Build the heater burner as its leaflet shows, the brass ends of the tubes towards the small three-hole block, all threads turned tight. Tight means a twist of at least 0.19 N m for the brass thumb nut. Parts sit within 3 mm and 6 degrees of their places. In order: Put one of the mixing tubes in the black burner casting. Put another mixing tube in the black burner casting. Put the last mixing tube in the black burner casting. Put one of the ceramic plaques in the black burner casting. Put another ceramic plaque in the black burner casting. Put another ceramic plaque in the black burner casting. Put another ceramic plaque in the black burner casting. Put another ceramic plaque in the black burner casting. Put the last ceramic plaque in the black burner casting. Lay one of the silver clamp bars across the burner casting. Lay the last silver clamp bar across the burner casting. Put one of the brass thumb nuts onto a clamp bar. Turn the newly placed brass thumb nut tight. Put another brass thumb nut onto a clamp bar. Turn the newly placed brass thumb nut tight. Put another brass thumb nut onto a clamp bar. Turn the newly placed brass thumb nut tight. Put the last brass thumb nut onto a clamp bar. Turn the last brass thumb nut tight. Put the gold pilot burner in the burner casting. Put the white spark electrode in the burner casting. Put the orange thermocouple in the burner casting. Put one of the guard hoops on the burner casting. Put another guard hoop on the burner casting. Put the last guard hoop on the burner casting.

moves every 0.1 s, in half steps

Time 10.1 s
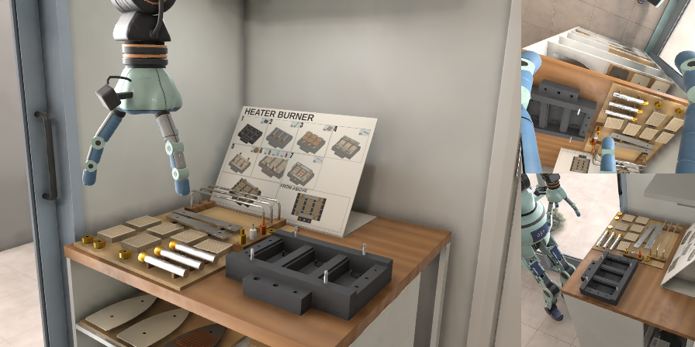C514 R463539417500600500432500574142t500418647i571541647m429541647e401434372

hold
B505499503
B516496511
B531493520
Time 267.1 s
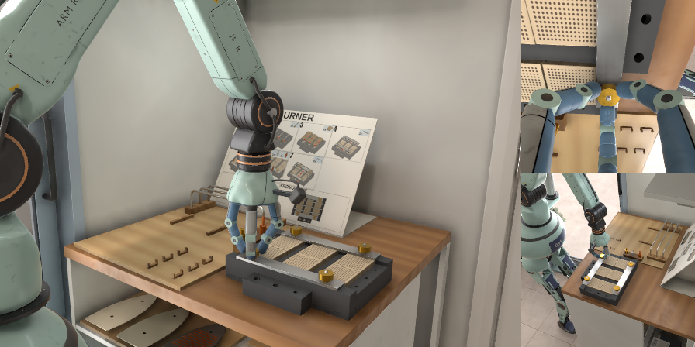C514 R499582455500600500411500455020t500483646i515510646m484509646e459450421

R500500500500548500500t500513493i483489489m518491489
R501498498500592500500t500513493i482488488m519490489
R501498498500614500500i481489489
R501498498500614500500
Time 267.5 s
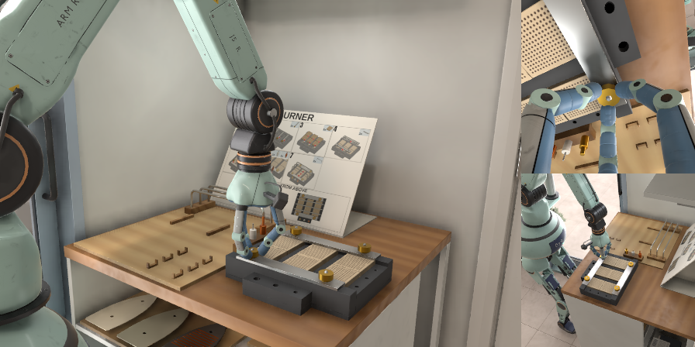C514 R499582455500600500401500511018t500484645i515509646m485509645e459450421

R501498498500614500500i481490489m517490490
R500498500500618500500
R500498500500618500500
R500498500499618502500
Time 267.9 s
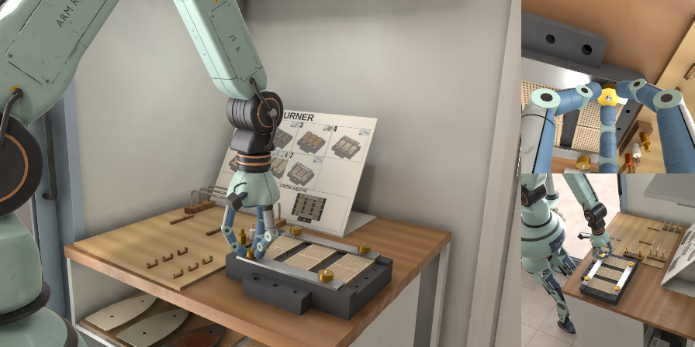C514 R499582455500600500444500583018t500483645i515509646m485508645e459450421

R500498500499616502500
R500498500500616500500
R500498500500616500500
R500498500500616500500
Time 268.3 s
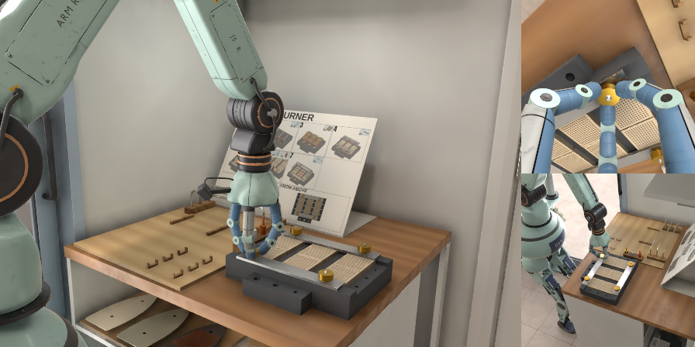C514 R499582455500600500528500596018t500483645i515508646m485508645e460450421

R500498500500616500500
R500498500500616500500
R500498500500616500500
R500498500500614500500
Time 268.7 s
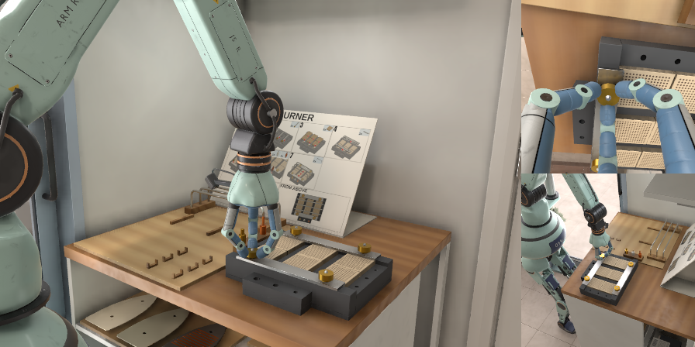C514 R499582455500600500591500541018t500483645i515508646m485508645e460450421

R500498500500616500500
R502498501500612500500
R502498501500594500500
R502498501500572500500
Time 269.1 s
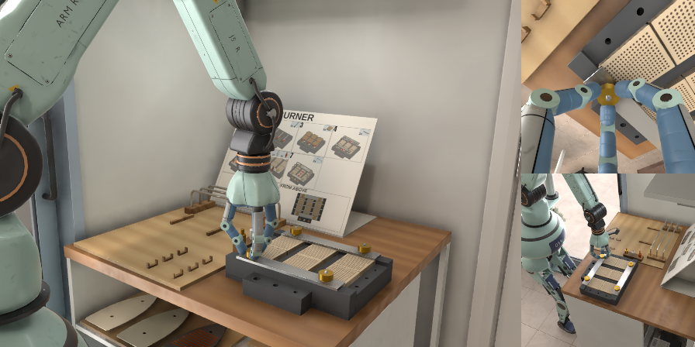C514 R499582455500600500593500463018t500483645i516507646m486508645e459450421

R502498501500562500500
R502498501500560500500i479493489m515489491
R502498501500560500500
R503498502500560500500
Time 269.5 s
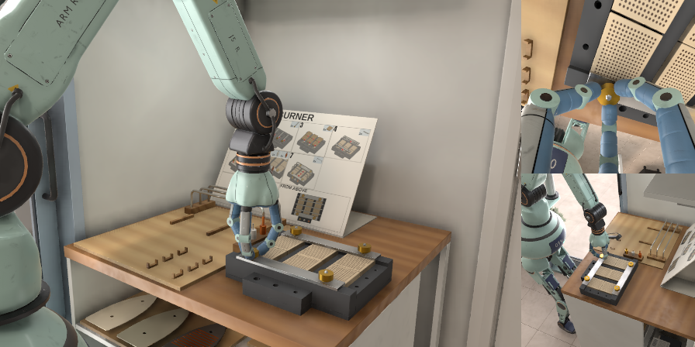C514 R499582455500600500567500426018t500483645i517506646m487509645e459450421

R503498502500560500500i478494488m513487491
R503500500500560500500
R501500498500560500500t500513494i479498490m514483490
R498498499500560500500i480501490m513481489
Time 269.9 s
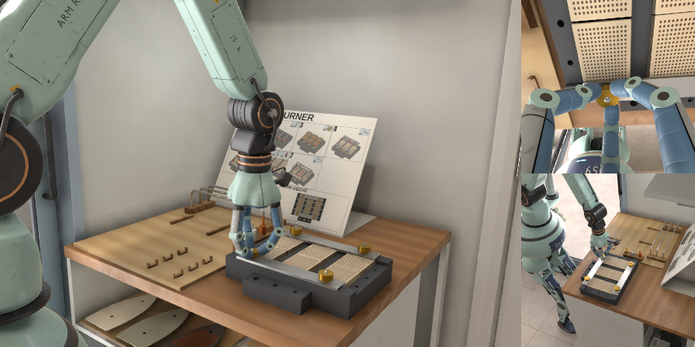C514 R499583455500600500528500404017t500483645i515502645m487513646e460450421

R498498499500560500500i479503491m512479489
R498498499500560500500i478505491m510477489
R498498499500560500500
R498498499500556500500t500510495i483502493m510483491
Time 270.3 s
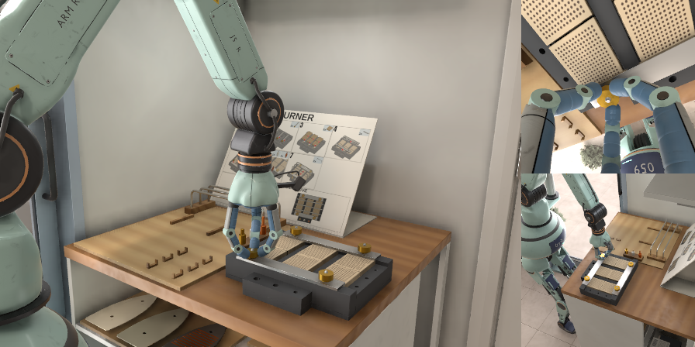C514 R499582455500600500484500401017t500483645i516501645m488513645e460450421

R498498499498536499500t500504499i494501498m503494498
Rt500499500i501502500m499500500
R497498500500504500500t500497500i503504500m496500500
Rt500496499i503504500m495500500
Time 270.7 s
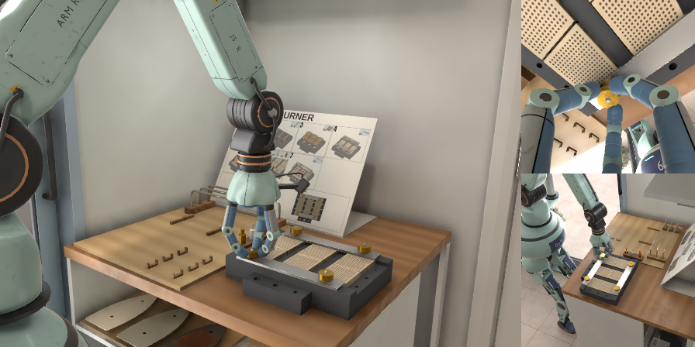C514 R499582455500600500468500405022t500481646i518500645m488516646e459450421

R498500499
Rt500499500i501502500
hold
Ri501502500
Rt500499501i501505502m497498501
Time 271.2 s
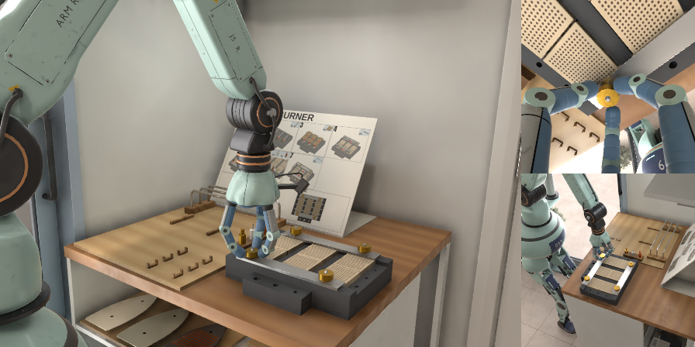C514 R499582455500600500468500405026t500479645i520504645m484516646e459450421

Rt500498501i501506502m496497501
Rt500498501i501506502
Rm498498500
R499496502500498500500t500498500
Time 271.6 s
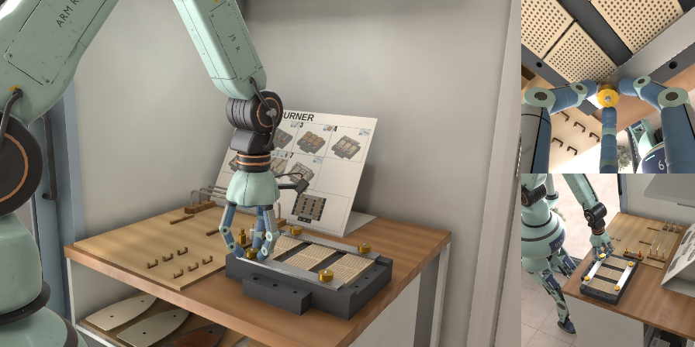C514 R499582455500600500468500405030t500477646i521511647m480513646e459450421

R498478509500490500500t500499500i500501500m499499500
R497460520500478500500t500501500i499500500m500499500
R493460538500456500500t500505499i494497498m505496498
R489472553500438500500t500503500i497499500m502498500
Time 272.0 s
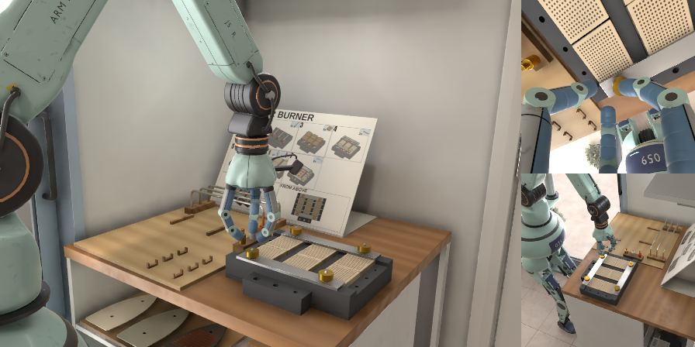C514 R498575461500600500492500400026t500479646i518510646m482510646e456448420

R490486561500432500500t500504498i493496497m506496497
R487492564500428500500t500499501i501501501m499501501
R487496564500428500500t500505499i494497498m506497498
R487496564502430501500t500509497i489494495m510494496
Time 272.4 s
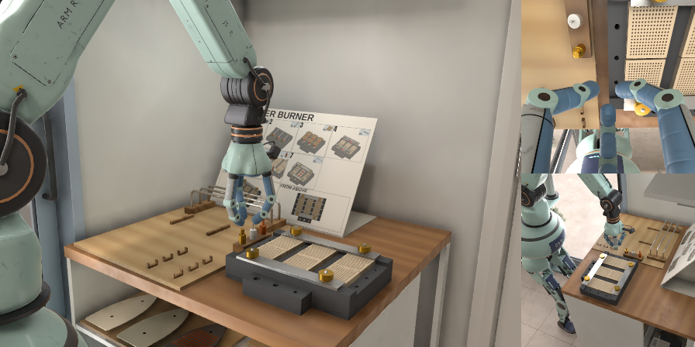C514 R496573475500600500544499410018t500482646i514508645m485509645e455450425

R488500560502434501500t500499501i502501501m498501502
R491504554500438500500m495503503
R491518541500452500500
R493526528502468501500
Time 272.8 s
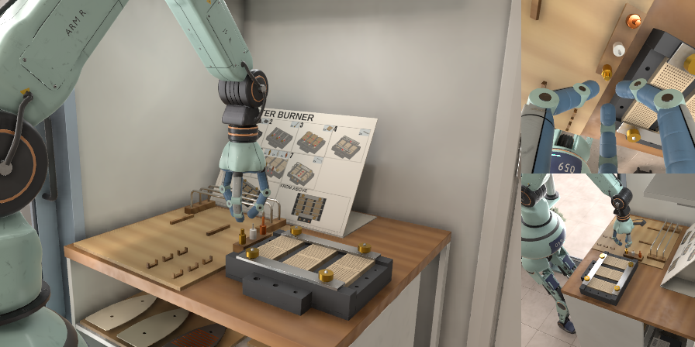C514 R493576485500600499576500435023t500480647i517509646m483510647e455454432

R497518513502484501500
Ri501501500
R500500500
hold
R500502500
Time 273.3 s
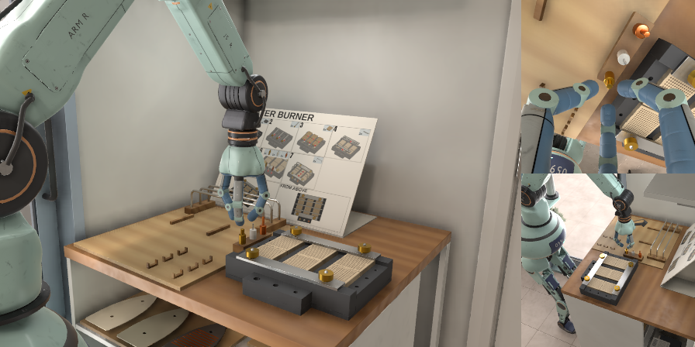C514 R493577486500600500579500439025t500480647i518510646m483510647e456456434

R501514498
R502526497
R503530500
R502530501501500498500
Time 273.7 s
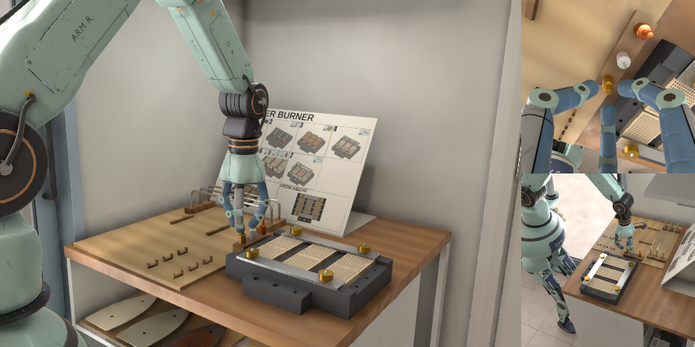C514 R494582486500600500579500439025t500480647i518510646m483510647e458458435

R500530500
R498526499
R498516499
hold
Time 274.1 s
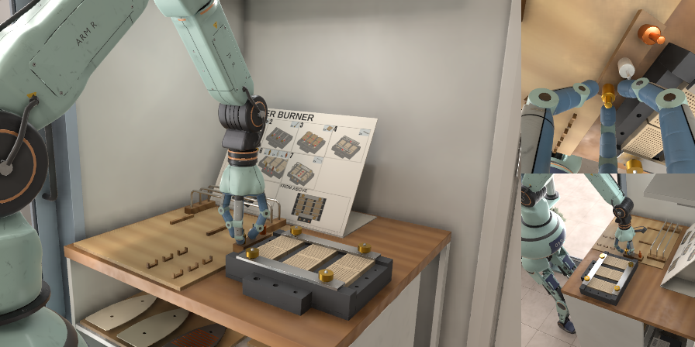C514 R493587486500600500579500439025t500480647i518510646m483510647e459460437

hold
Rt500506500i496498500m505497500
hold
Rt500506500i496498500m505497500
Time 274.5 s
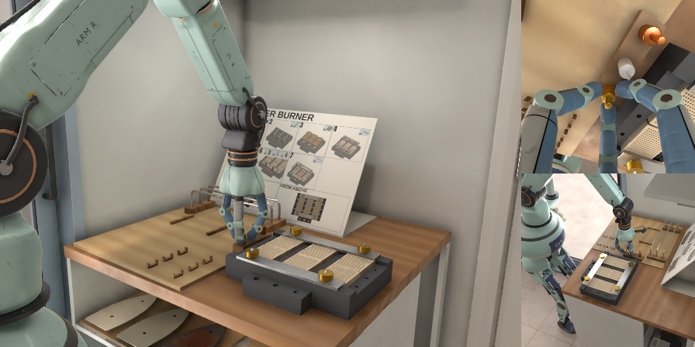C514 R493587486500600500579500439016t500485647i515509647m486508647e459460437

Rt500506500i496497500m505497500
Rt500506500i496497500m505497500
Rt500502499i496497500m503498499
Rt500503498i496498498m505497497
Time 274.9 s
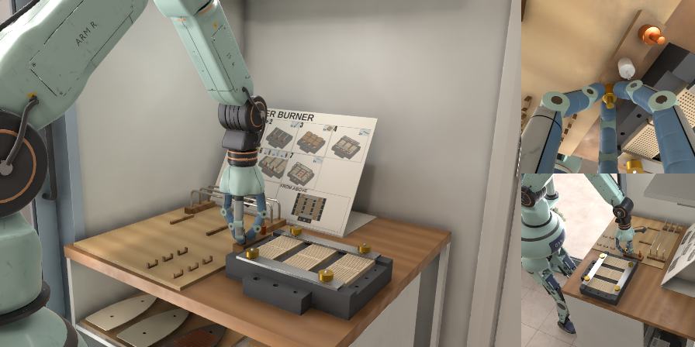C514 R493587486500600500579500439012t500487648i513507648m488507648e459460437

Rt500507496i492495495m509495494
Rt500510495i489494493m512493493
hold
hold
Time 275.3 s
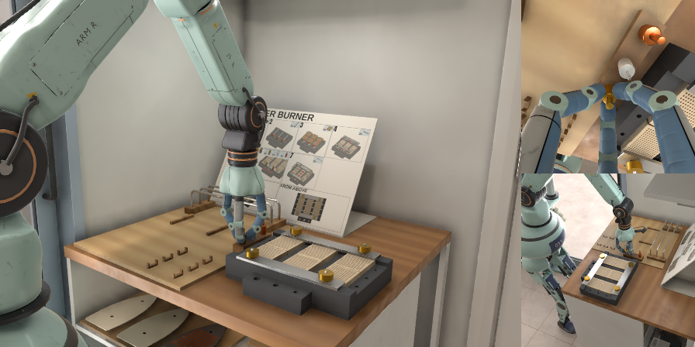C514 R493587486500600500579500439010t500488647i512507646m489506647e459460437

Rt500504498i495497497m506497497
Rt500499500i500500501m501500500
Rt500497500i502501500m498501500
Rt500496500i504502500m496502500
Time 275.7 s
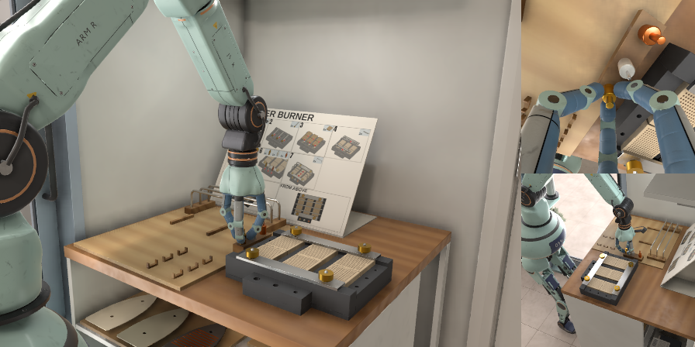C514 R493587486500600500579500439014t500486647i514508647m488507647e459460437

Rt500492499i506504499m493504499
Rt500494500i505503500
Ri502501500m496502500
Rm499501500
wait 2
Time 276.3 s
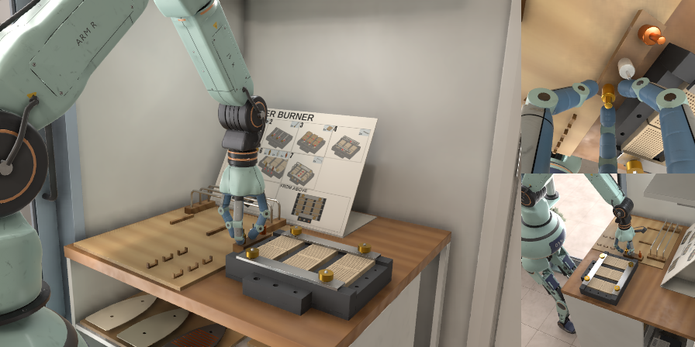C514 R493587486500600500579500439026t500479647i518510646m482510646e459460437

R500480500
R500460500
R500456500
R500462500
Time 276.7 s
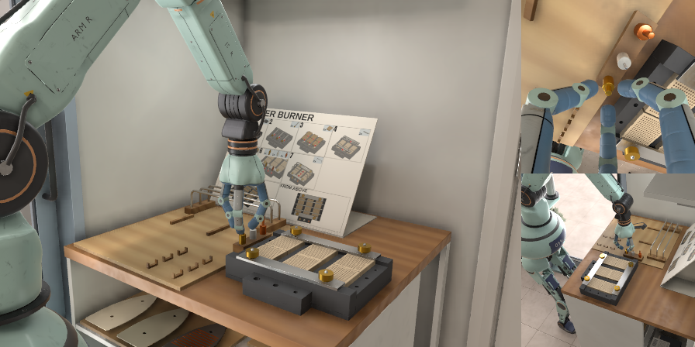C514 R493580486500600501579500439026t500479647i518510646m482510646e457457435

R502478501
hold
hold
hold
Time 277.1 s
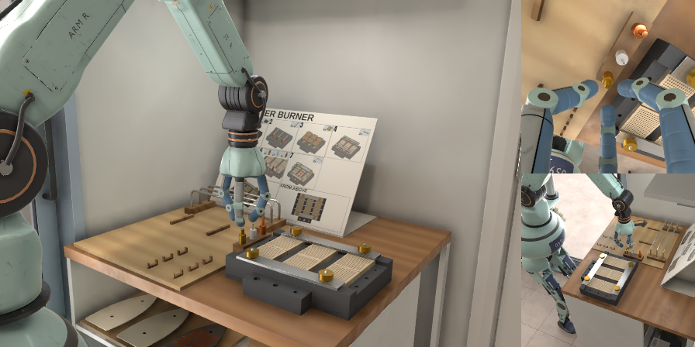C514 R494578486500600500579500439026t500479647i518510646m482510646e456456433

R500512500
R500526500
R500530500
R500530500
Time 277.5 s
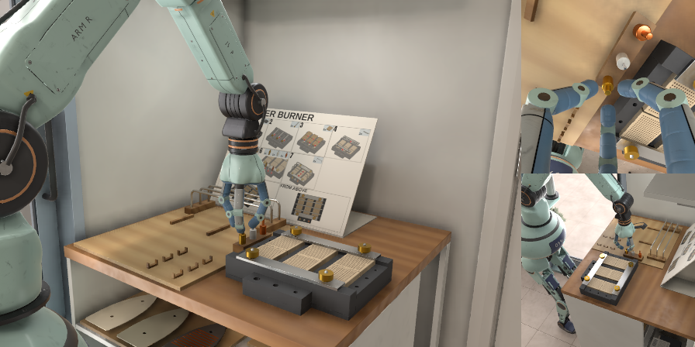C514 R494582486500600500579500439026t500479647i518510646m482510646e458458435

R498528499
R498526499
R500516500
hold
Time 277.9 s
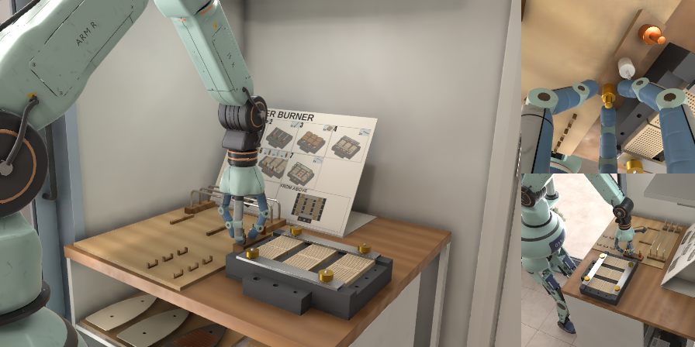C514 R493587486500600500579500439026t500479647i518510646m482510646e459460438

hold
Rt500506500i496498500m504498500
hold
Rt500506500i496498500m504498500
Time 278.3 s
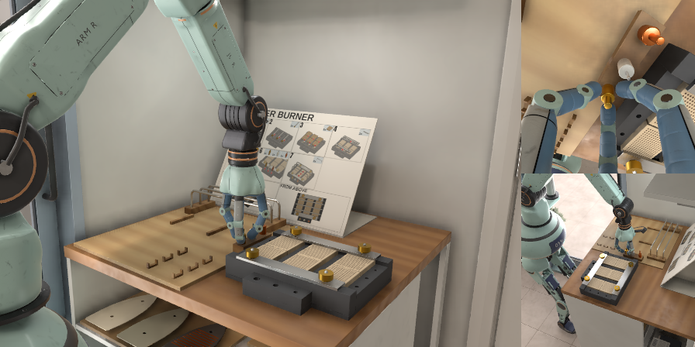C514 R494587486500600500579500439018t500484647i515509647m485509647e459460437

Rt500506500i496498500m504498500
Rt500505500i496498500m504498500
Rt500506500i496497500m504498500
Rt500502499i498499499m502499499
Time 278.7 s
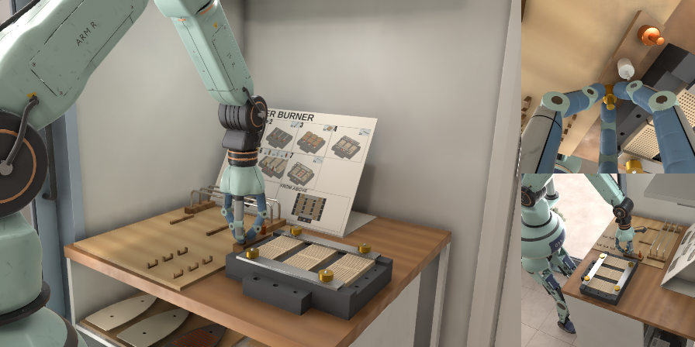C514 R494587486500600500579500439012t500488648i513508647m487508647e459460437

Rt500505497i494496496m506496496
Rt500508495i490494494m510494494
Rt500509495i489493494m511493494
hold
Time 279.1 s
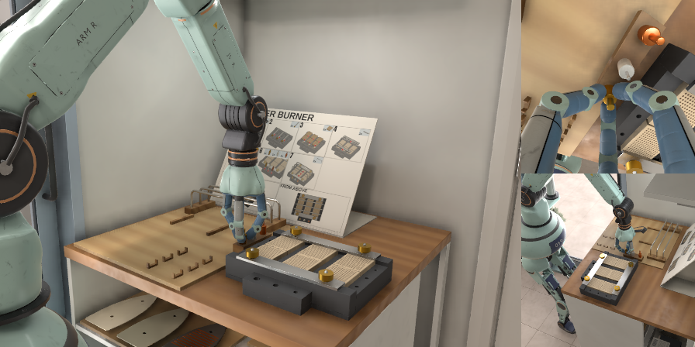C514 R494587486500600500579500439010t500489646i512507646m488507646e459460437

hold
R500484500
R500466497499498502500
R503458487500486500500
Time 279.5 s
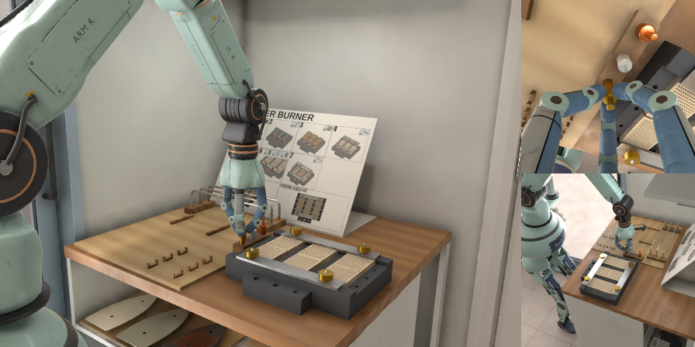C514 R494582485500600500580500440010t500489646i512507646m488507646e458459436

R504458472500470500500
R508462455500450500500
R511468445500434500500
R511474437498428499500
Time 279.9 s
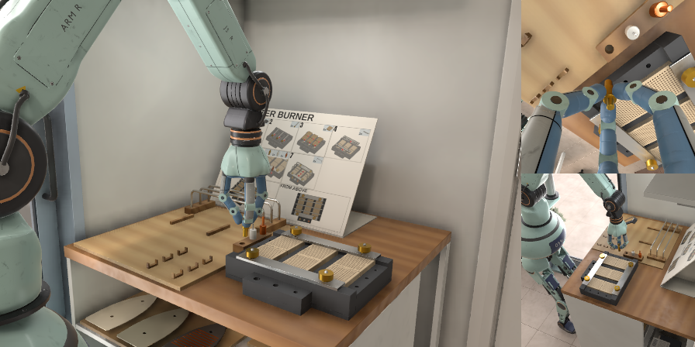C514 R495575475500600501597500477010t500489646i512507646m488507646e456452428

R511476435498426499500
R511478435500424500500
R513478436500426500500
R513478436498426499500
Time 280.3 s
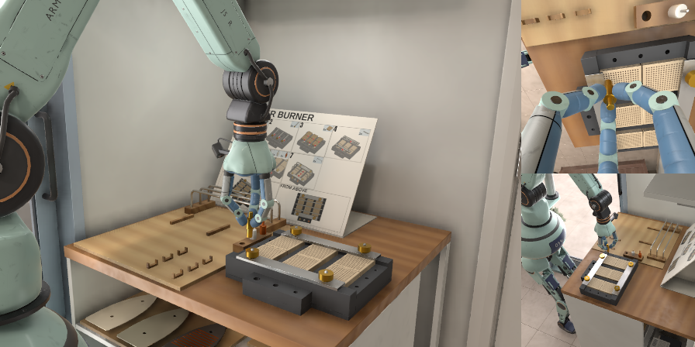C514 R498570461500600501595499532010t500489646i512507646m488507646e453446419

R513478436498424499500
R513484436497426500500
R511496437497428500500
R509524446500438500500
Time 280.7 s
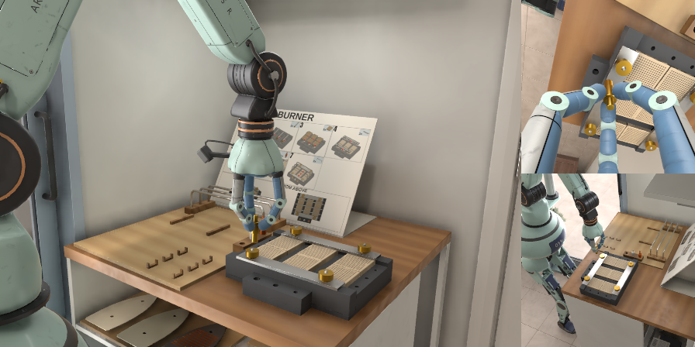C514 R500568447500600501564499577010t500489646i512507646m488507646e451442411

R508552458500450500500
R506560477498470499500
R502550491498488499500
R498528499
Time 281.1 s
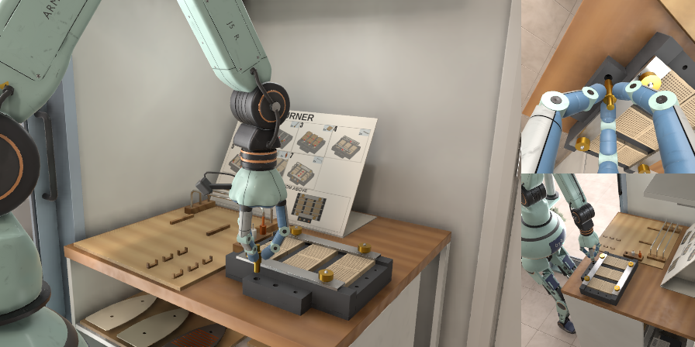C514 R501579442500600501548500588010t500489646i512507646m488507646e458446414

R498510499
hold
hold
R500502500502500497500
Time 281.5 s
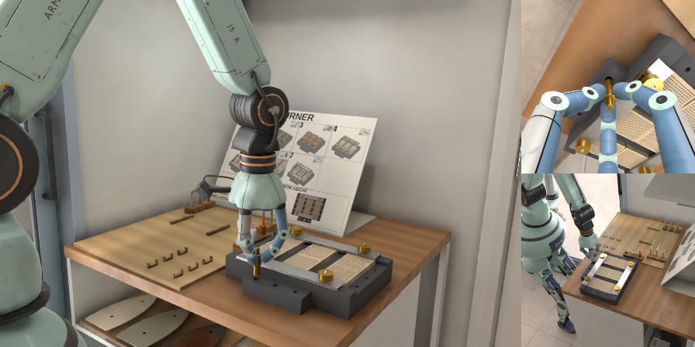C514 R501580442500600501548499588010t500489646i512507646m488507646e458446414

R500504500507500495500
R498506499
R498508499
R500512500
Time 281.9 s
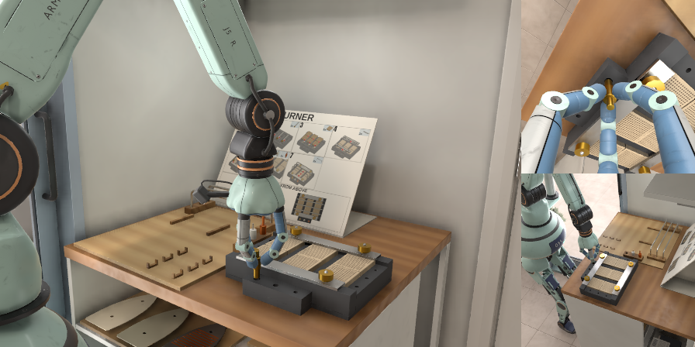C514 R501581442502600504548496588010t500489646i512507646m488507646e458446414

R500514500
R500510500
hold
hold
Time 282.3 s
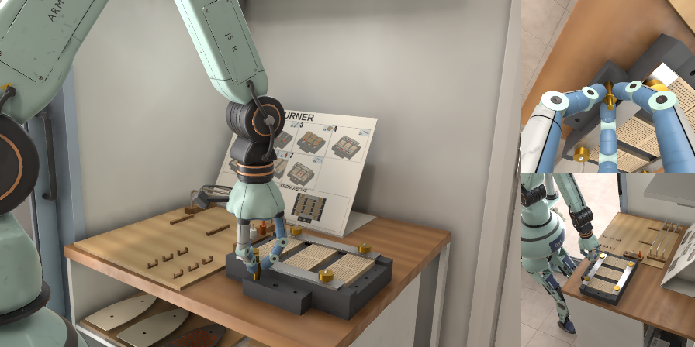C514 R501583442502600503548496588010t500489646i512507646m488507646e460447415

R500510500
R500518500t500506497i492496496m508496496
R500514500t500502499i497498499m503499499
Rt500499500i501501500m499501500
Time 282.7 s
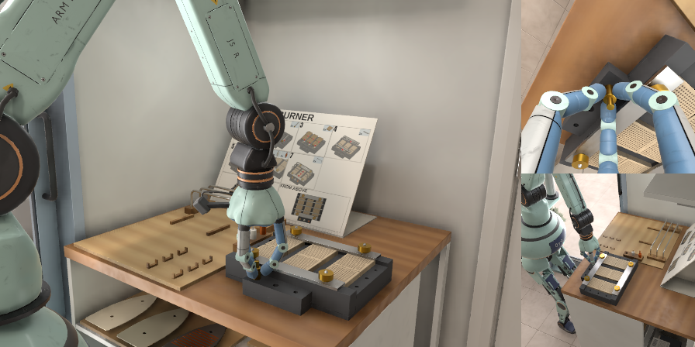C514 R501586442502600503548496588011t500488647i513507647m488507647e461449416

Rt500497500i503502500m497502500
R500500500t500496500i503502500m497502500
hold
Rt500497500i501500500m499500500
Rt500498500
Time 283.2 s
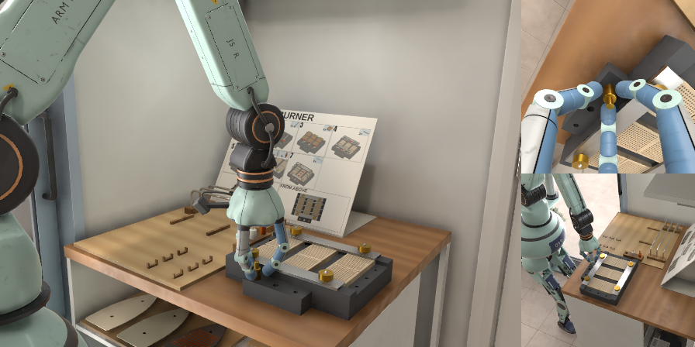C514 R501586442502600504548496588019t500483647i516509647m485509647e461449416

hold
Rt500499500
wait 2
R498472509
R497448523t500497500i502501500m498501500
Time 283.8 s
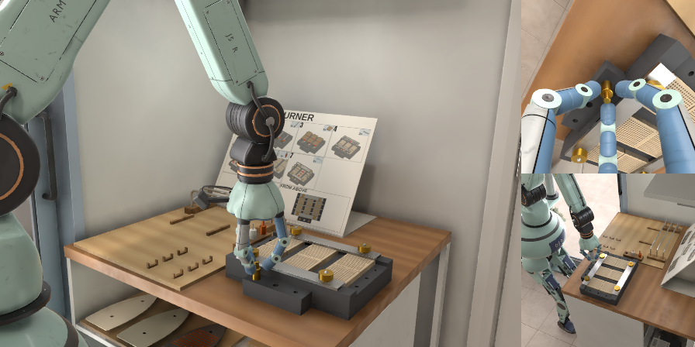C514 R501582444502600504548496588020t500482647i516509647m485509647e460448415

R497446552499502502500
R496458579
R497474597499504502500i501501500
R497488607499504502500
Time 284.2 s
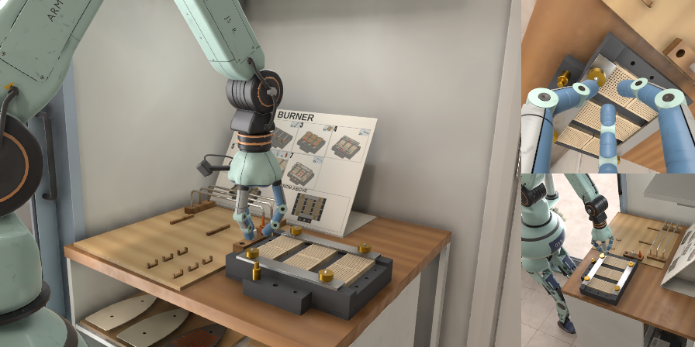C514 R500574461502600502550497586024t500479647i517510647m483510647e455447418

R496496609498504503500
R494496607
R496500604499504502500
R497508594
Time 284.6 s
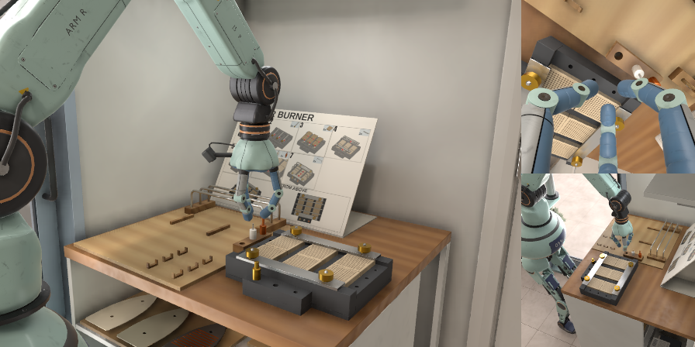C514 R499573484500600500553500585024t500479647i518510647m483510647e457454430

R497520572
R498526547
R500518523502502501500
hold
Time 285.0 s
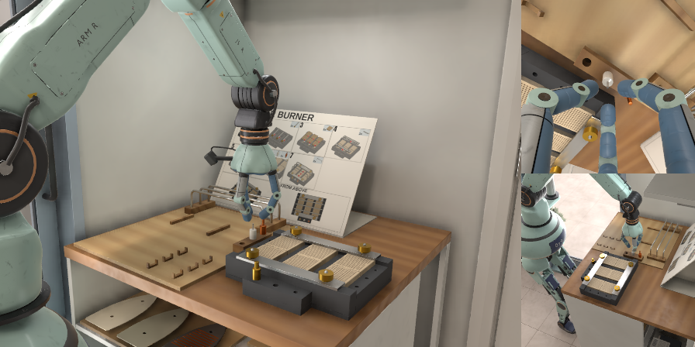C514 R499578493500600500554501584024t500479647i518510647m483510647e459461438

R501500498501500498500
hold
hold
R500512500
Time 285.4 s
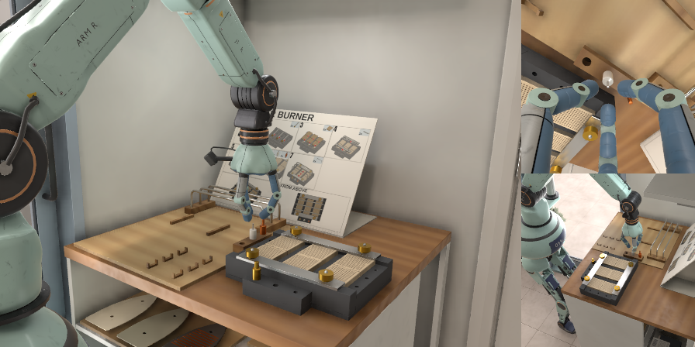C514 R499578493500600500553500585024t500479647i518510647m483510647e459461438

R500526500
R498532499
R500530500
R500528500
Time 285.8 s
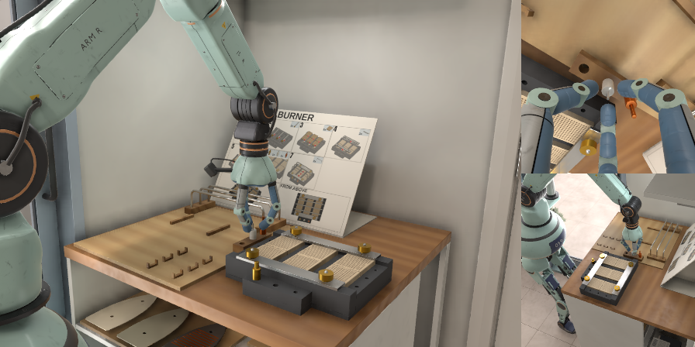C514 R499584493500600500553500585024t500479647i518510647m483510647e461463440

R501526498
R501516498
R500504500
hold
Rt500505500i496497500m504498500
